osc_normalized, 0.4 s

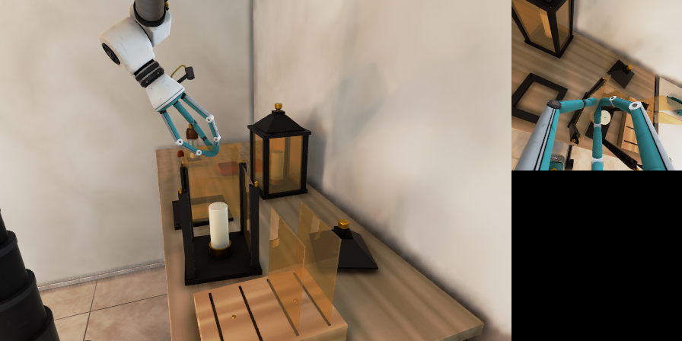R 510 -85 1037, 55 -16 -82, -25 -97 2, 0, tips 0 -6 198, 4 4 199, -4 4 199. Camera 295 -761 1250, 41 84 -35, 90 -44 -1

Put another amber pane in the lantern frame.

[0.005, 0.000, -0.227, 0.030, 0.138, 0.002, 0.51, 0.000, 0.000, 0.000, 0.000, 0.000, 0.000, 0.000, 0.000, 0.000]
